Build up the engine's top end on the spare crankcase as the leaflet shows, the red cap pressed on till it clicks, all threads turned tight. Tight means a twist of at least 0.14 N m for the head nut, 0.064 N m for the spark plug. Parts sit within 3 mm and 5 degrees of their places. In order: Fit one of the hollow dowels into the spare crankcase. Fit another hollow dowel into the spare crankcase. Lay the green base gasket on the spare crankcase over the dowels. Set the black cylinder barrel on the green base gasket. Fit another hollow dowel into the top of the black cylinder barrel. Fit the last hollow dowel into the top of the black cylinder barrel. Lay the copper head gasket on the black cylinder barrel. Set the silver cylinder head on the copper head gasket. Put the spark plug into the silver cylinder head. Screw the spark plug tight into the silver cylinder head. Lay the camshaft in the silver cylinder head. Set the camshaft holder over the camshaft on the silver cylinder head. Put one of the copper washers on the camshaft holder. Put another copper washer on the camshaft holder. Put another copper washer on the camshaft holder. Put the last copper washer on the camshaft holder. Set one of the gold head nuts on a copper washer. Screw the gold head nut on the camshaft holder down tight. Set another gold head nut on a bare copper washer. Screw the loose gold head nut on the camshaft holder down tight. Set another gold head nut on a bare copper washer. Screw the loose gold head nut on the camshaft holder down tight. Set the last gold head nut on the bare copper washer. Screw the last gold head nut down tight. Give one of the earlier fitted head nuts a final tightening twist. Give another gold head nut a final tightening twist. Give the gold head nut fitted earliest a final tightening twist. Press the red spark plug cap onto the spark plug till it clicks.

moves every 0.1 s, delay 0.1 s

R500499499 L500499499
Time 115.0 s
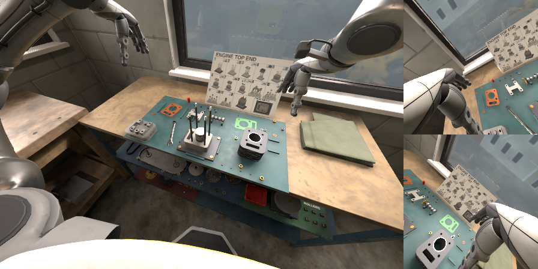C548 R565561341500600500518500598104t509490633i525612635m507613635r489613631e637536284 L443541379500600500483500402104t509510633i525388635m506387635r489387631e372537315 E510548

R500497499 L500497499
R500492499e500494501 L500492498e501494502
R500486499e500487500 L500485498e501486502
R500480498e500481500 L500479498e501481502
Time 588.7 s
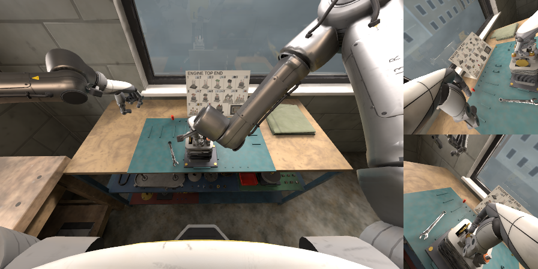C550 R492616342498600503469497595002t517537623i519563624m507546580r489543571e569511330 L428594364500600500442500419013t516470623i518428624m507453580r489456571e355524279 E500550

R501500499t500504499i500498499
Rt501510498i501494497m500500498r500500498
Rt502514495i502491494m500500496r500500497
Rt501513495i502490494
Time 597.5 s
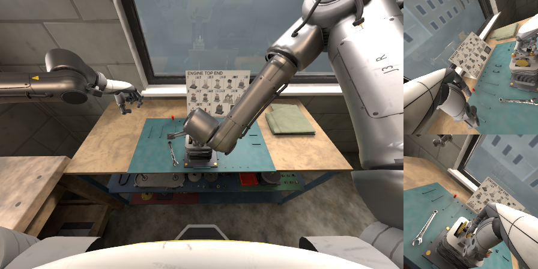C550 R492616342500600503491497600003t517536622i519564624m506547580r489544571e562511331 L428594364500600500442500419013t516470623i518428624m507453580r489456571e356524279 E500550

Rt500501500i500499500
Rt501507499i501496498m500500499r500500499
Rt501511497i501492495m500500496r500500497
R501499498500502501500t501513495i502489494
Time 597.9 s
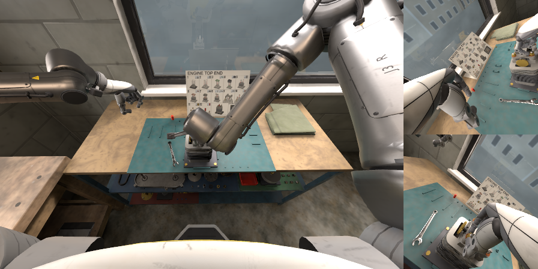C550 R492616342500600503491497600001t517537622i519562624m507547579r489544570e562511331 L428594364500600500442500419013t516470623i518428624m507453580r489456571e355524278 E500550

R501500499500510501500t501511496m500500497r500500497
R501499499500518500500t501512496i502489495m500500497r500500497
R500499499500523499500t501512496m500500497r500500497
R500499499501524499500t501512496m500500497r500500497e474501500
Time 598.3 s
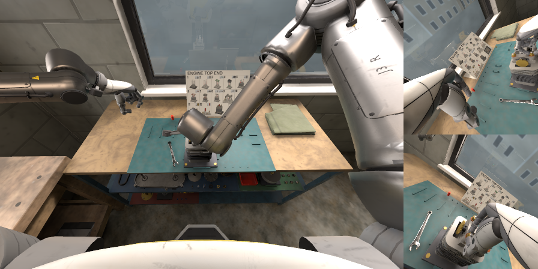C550 R492616342500600503514497599001t518538622i519562623m507547574r489544566e556511331 L427594364500600500442500419013t516470623i518428624m507453580r489456571e355524278 E500550

R500499499501524500500t501512496m500500497r500501497
R501499499500524500500t501512496m500500497r500501497e478501499
R501500499500524500500t501512496m500500497r500501497
R501500498500524500500t501511496i502491495m500500497r500501497
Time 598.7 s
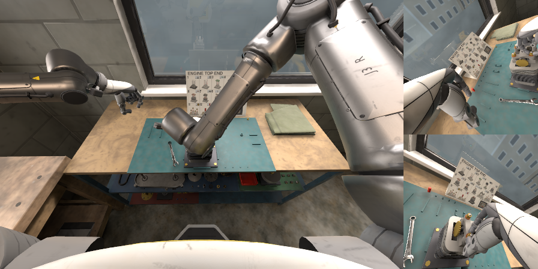C550 R492616342501600503547497588001t518538622i519562624m507547571r489545563e547512331 L428594364500600500442500419013t516470623i518428624m507453580r489456571e356524279 E500550

R501500499500524500500t501512496i502490495m500501497
R500500499500522499500t501512495i502489494r500501499
R500499498500514499500t501513496r500501499
R501499498t501510497i501492496
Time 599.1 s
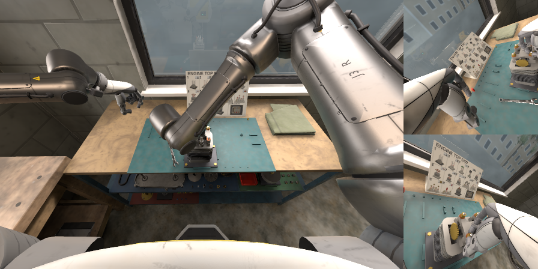C550 R492616342503600502571497571001t518538622i519562623m507548568r489546560e542514331 L428594364500600500442500419013t516470623i518428624m507453580r489456571e356524278 E500550

Rt500503499i500497499
Rt500499500i501500500r500499501
Ri500501500
Rt500498500
hold
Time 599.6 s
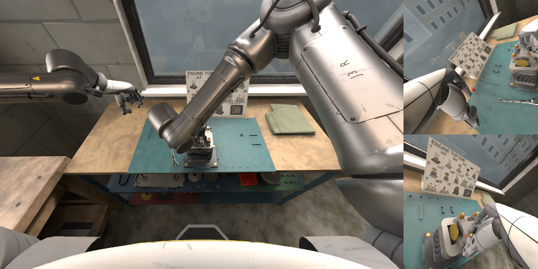C550 R492616342503600502571496570003t517537623i520564624m507548568r489545561e542514331 L428594364500600500442500419013t516470623i518428624m507453580r489456571e356524278 E500550

Rt500496499i500502499
Rt499495500i499505499m500499504r500499503
Rt500497500i499506499m500498507r500499506
Ri499504500m500498508r500498507
